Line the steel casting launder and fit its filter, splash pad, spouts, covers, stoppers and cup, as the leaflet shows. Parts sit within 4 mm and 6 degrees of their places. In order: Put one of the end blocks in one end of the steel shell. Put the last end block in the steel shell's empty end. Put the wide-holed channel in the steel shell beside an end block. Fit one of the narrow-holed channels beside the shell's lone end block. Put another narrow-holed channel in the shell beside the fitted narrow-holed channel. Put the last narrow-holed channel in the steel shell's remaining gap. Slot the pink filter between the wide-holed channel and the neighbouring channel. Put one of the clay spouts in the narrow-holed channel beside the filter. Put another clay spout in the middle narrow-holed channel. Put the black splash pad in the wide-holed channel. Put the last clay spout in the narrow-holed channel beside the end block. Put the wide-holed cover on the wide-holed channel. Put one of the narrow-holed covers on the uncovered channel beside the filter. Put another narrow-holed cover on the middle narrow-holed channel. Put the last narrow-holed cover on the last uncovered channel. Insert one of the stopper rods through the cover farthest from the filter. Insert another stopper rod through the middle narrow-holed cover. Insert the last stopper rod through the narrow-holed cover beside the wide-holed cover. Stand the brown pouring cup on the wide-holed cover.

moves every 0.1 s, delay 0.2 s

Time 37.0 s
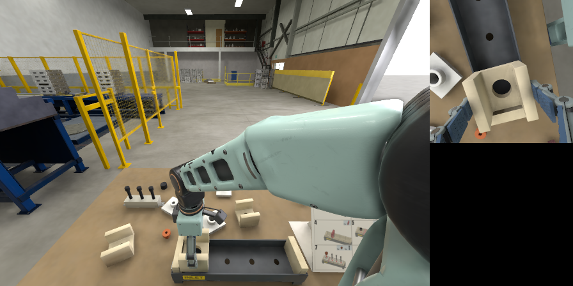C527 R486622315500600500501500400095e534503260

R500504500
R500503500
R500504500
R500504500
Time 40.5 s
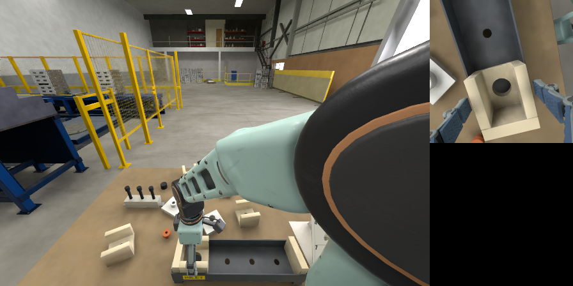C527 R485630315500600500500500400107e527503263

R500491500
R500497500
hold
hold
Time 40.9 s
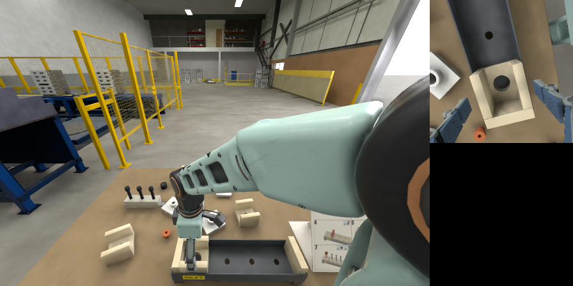C527 R485624315500600500501500400107e532503261

B500501500
B499504500
B498509500
B498514500
B497518500
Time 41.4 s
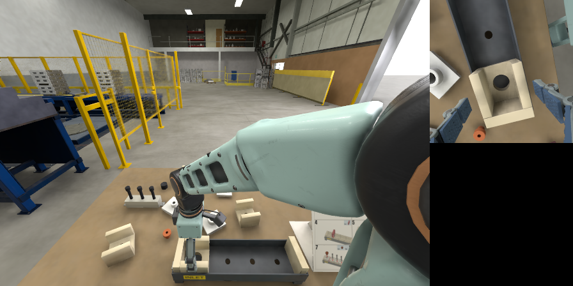C527 R485624315500600500501500400107e532503261

B497522500
B496526500
B495529500
B495532499
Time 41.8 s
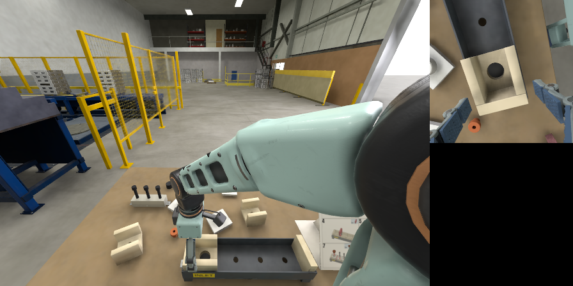C527 R485624315500600500501500400107e533503261

B495534499
B494536500
B494536500
B494537500
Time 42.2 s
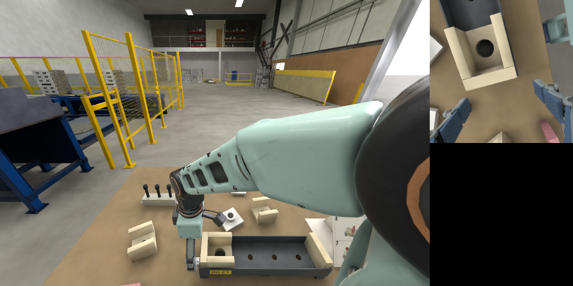C527 R485624315500600500501500400107e534503261

B494538500
B494538500
B494536500
R500500500 B494534500
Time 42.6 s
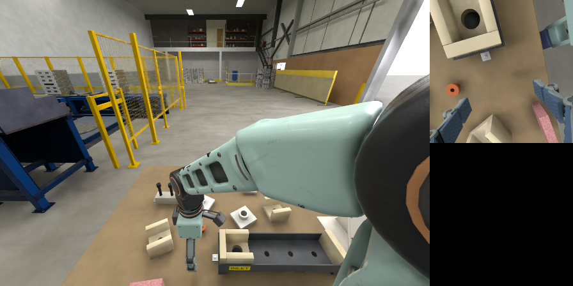C527 R485624315500600500501500400107e532503261

B495531499
B495529499
B496525500
B497522500
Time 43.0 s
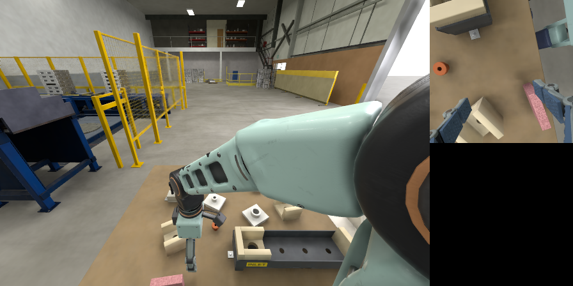C527 R485624315500600500501500400107e534503261

B497518500
B497514500
B498509500
hold
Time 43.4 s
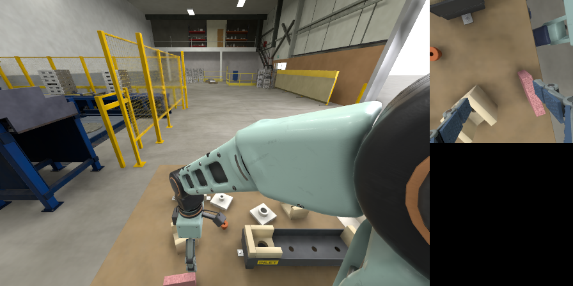C527 R485624315500600500501500400107e532503261

hold
hold
hold
hold
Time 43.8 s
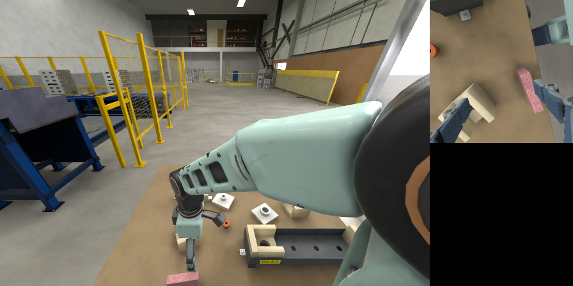C527 R485624315500600500501500400108e532503261

R506490503500500500512
R514481507
R528481513500499500500
R540487520500498500500
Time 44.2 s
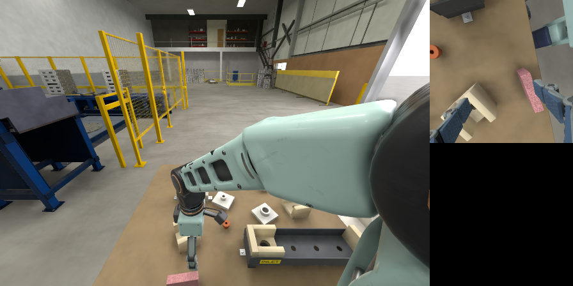C527 R487622316500600500501500400110e534503260

R547493524500498500500
R548498524500498500500
R549502525500498499500
R550503525500498499500
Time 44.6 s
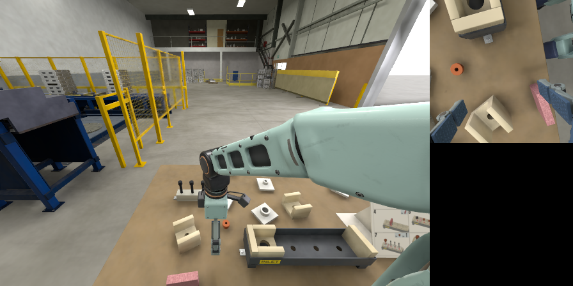C527 R504617324499600500503500400119e541503258

R549504525500498499500
R549504525501498499500
R548504525501498499500
R549504525501498499500
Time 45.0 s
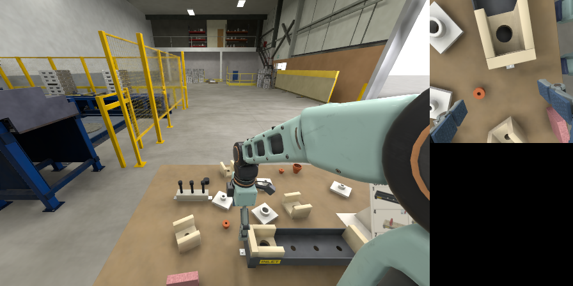C527 R523618334499600499506499400119e539503260

R549504525501498499500e475506531
R549504525501497499500
R549503525
R549503525501498499500
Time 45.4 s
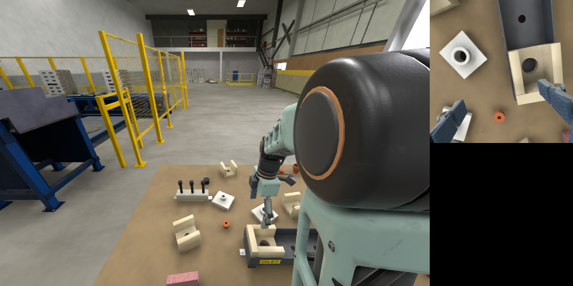C527 R546619346499600500510500400119e529504271

R550504525501497499500
R549504525
R549504525500498499500
R548504524501497499500
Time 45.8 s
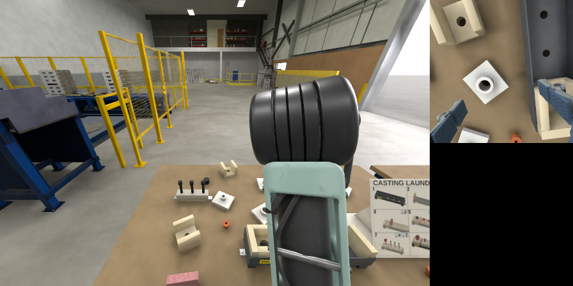C527 R568621357499600500513500401119e525510289

R549506524501497499500
R548509524501498499500
R544515522
R538519519501499499500
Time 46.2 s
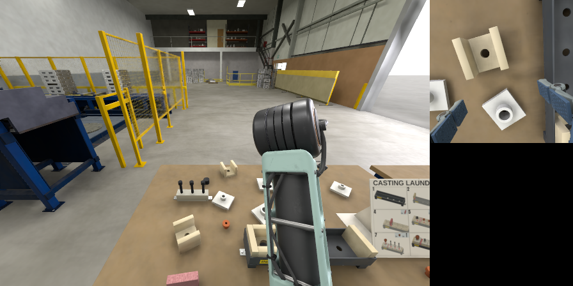C527 R589623368499600499517499401119e532519307

R525520513
R511517506
R503510503
hold
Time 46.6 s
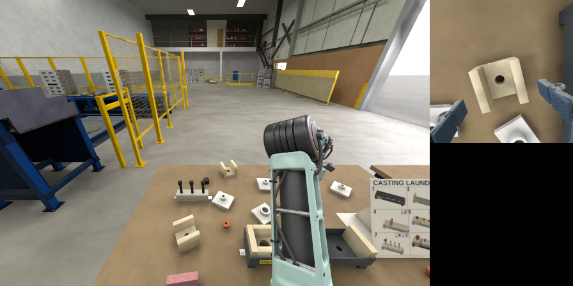C527 R602632375499600499518499402119e542530319

R500500500
hold
R500501500
R501510500
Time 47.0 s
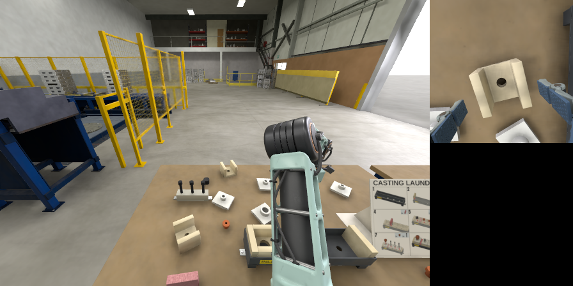C527 R603633375500600500518500402120e543531320

R501518499500500500488
R501520499
R500517500
R500510500
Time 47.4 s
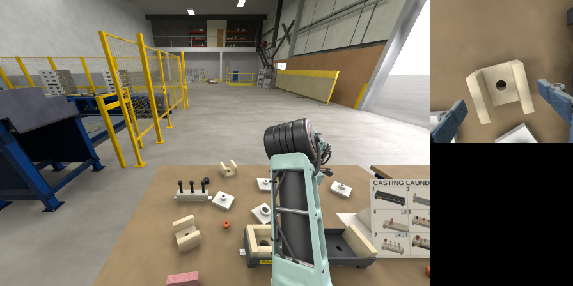C527 R603637375500600500518500402118e544532321

R500503500
hold
R500500500500501500475
hold
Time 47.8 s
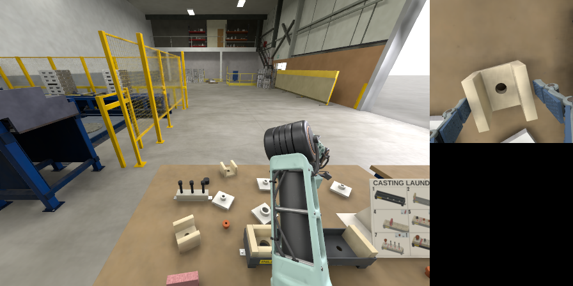C527 R603642375500600500518500402108e544533322

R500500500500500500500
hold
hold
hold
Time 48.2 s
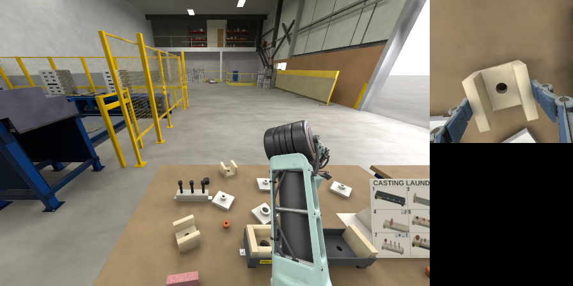C527 R603642375500600500518500402095e544533322

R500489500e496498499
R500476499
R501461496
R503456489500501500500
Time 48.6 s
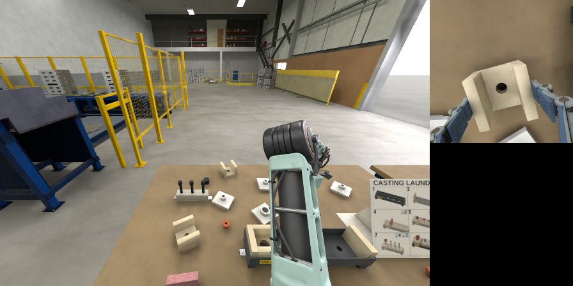C527 R603641375500600500518500402095e544533322

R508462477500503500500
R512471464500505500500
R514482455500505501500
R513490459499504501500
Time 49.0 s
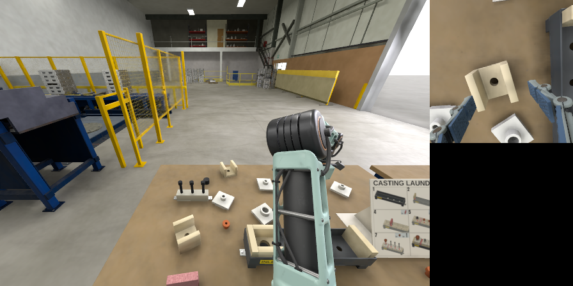C527 R606622368501600501515500401088e542526315

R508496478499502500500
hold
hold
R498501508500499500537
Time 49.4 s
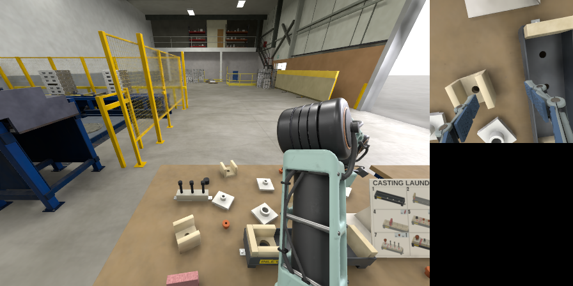C527 R610618355500600501510501401083e543519306

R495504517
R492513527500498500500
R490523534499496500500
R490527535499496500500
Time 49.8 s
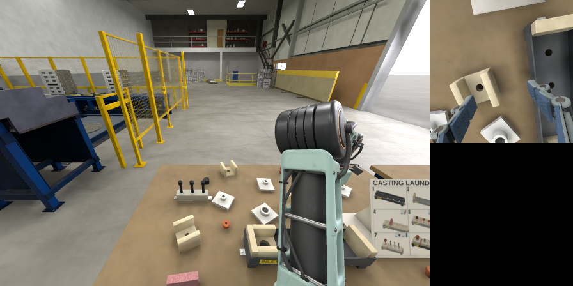C527 R609620360500600501511501401096e543520308

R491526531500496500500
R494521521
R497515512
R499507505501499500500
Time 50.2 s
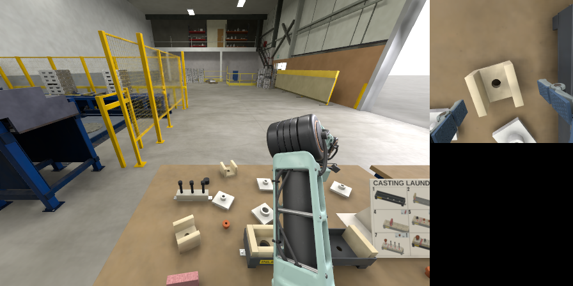C527 R605631373500600499517499401120e544529318

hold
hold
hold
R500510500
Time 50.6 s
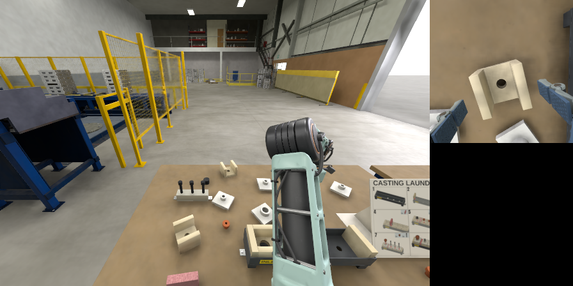C527 R604634375500600500518500402120e544531320

R499519500500500500488
R500521500
R500516500
R500510499
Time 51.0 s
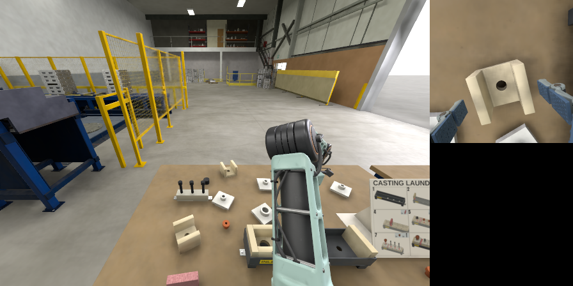C527 R604639375499600500518500402117e545532321

hold
hold
R500499501500500499475
hold
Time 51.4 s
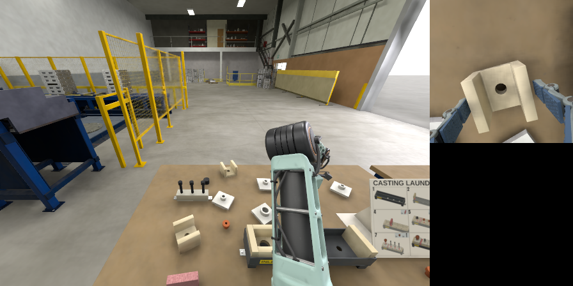C527 R604642375500600500518500402108e545534323

hold
hold
hold
hold
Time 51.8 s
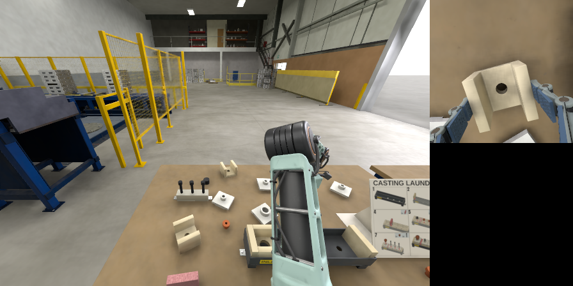C527 R604642375500600500518500402096e545534323

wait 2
R501490499
R501478497500501500500
R503464491501502500500
R505456482500503500500
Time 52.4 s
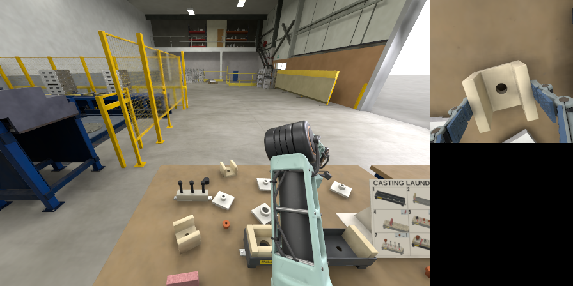C527 R604641375500600499518499402095e545533322

R509459472500504500500e496479478
R512468464500504500500e497480478
R513477458500504501500
R515482454500505500500
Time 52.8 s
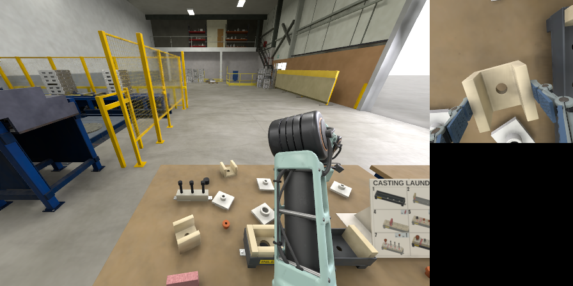C527 R606627370501600500515500401095e543525314

R515488453499505500500
R515491452499504500500
R515494453499504500500
R515496455499504500500
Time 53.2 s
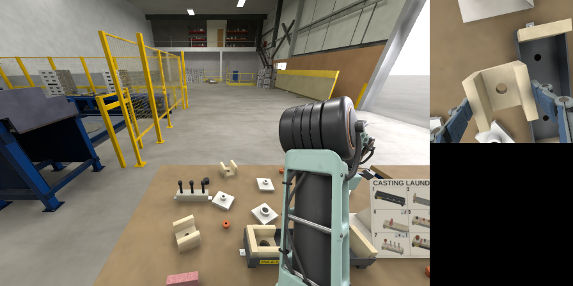C527 R613618349501600500507500400095e544517303

R512499464500503500500
R508503473
R505505484499501500500
R503506492
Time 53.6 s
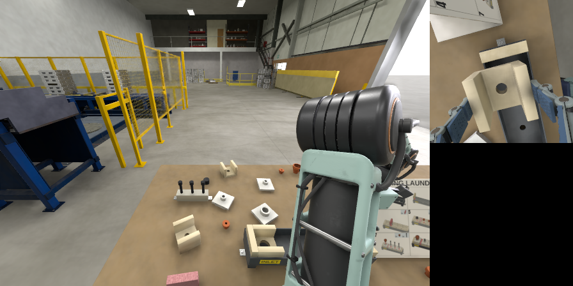C527 R618617332501600500502500400095e546513295

R501504498
hold
hold
R500499500
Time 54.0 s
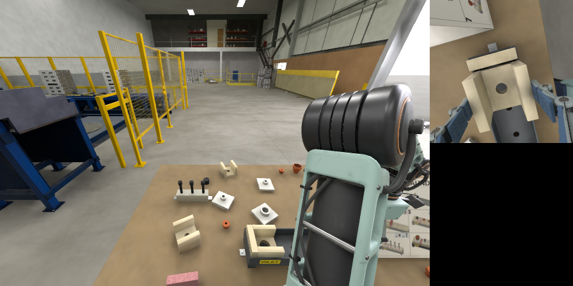C527 R620620326500600499501499400095e547513295

R500500500
R501502501
R501502501501500499500
R501502501
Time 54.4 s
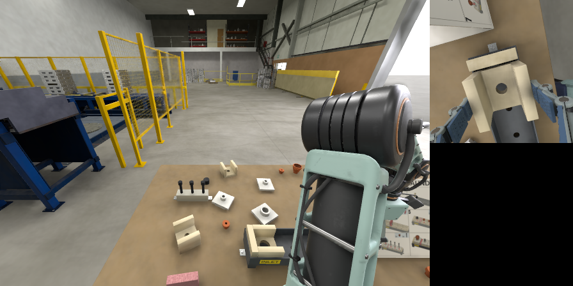C527 R621621326500600499501499400095e547513295

R500502500
R501504500
R500504500
R499504500
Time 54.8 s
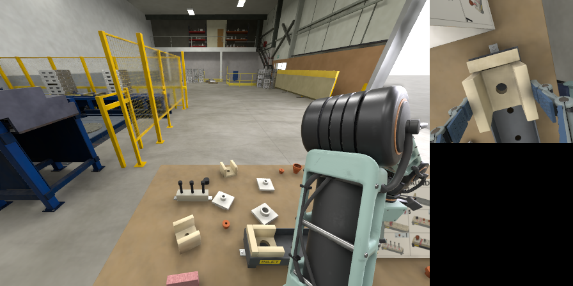C527 R621622326501600500501500400095e548513295

R499503500
R500504500
R501503500
R500503500
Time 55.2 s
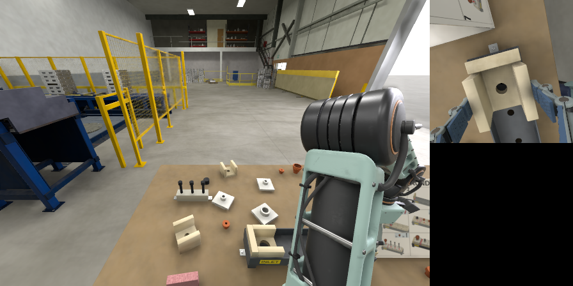C527 R621625326501600500501500400095e548514297

R500503500
R500504500
R500504500
R500504500
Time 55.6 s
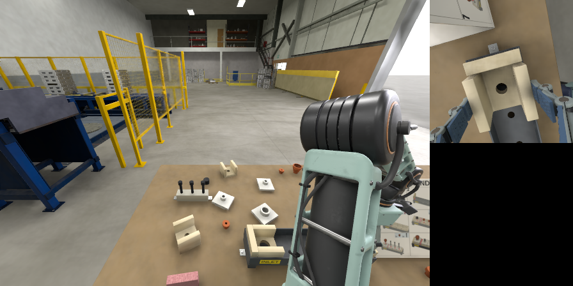C527 R621627327501600500501500400095e549515298

R500503500
R500503500
R500504500
R500504500
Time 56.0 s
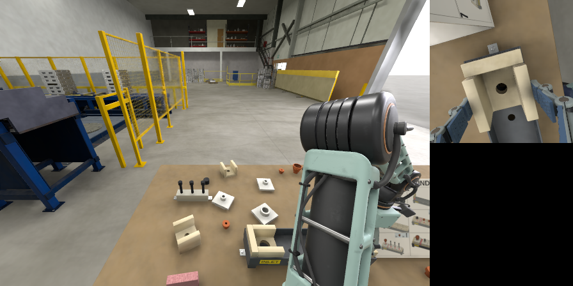C527 R621630326501600500501500400095e549515299

R500504500
R500504500
R500504500
R500503500
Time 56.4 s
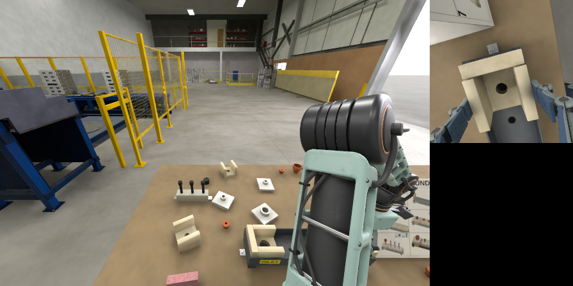C527 R621632327501600500501500400095e550516300

hold
hold
R500498500500500500500
hold
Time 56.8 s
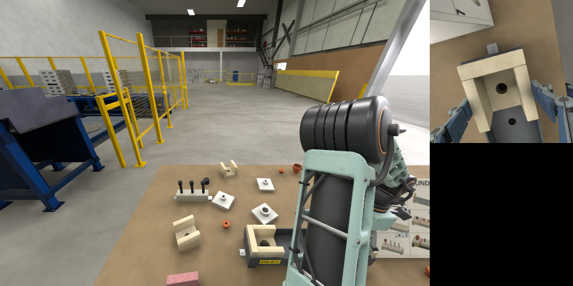C527 R622634327501600500501500400095e551517301

hold
hold
R500500500500500500512
hold
hold
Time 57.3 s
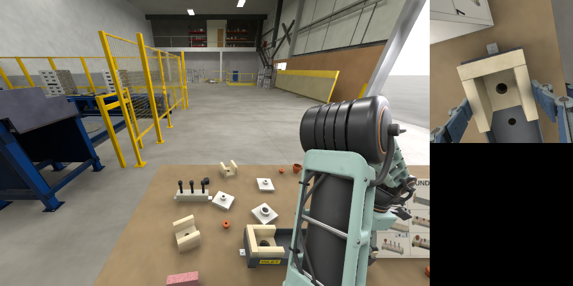C527 R622633327501600500501500400095e551517301

hold
hold
hold
R499488500
R497476502500499499512
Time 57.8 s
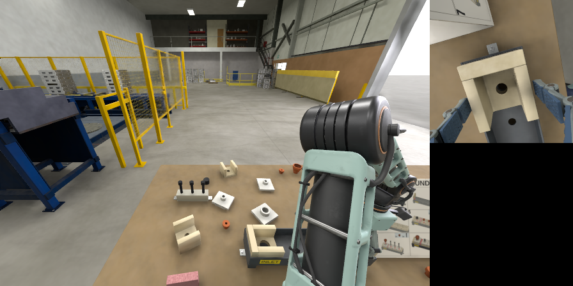C527 R622633327501600500501500400107e551517301

R488469513500497499500
R479470526500493499500
R472478536500488498500
R469489538500484498500
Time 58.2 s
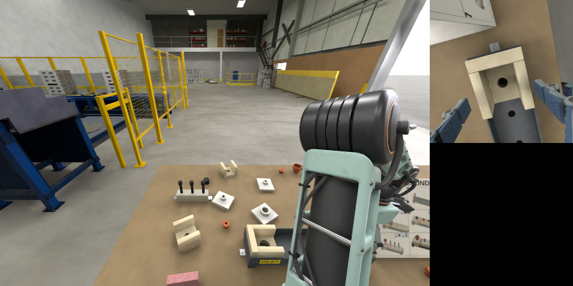C527 R619625329502600500503500400113e547514297

R468496541500482497500
R468500541501481497500
R468501541501481498500
R469501540501481498500
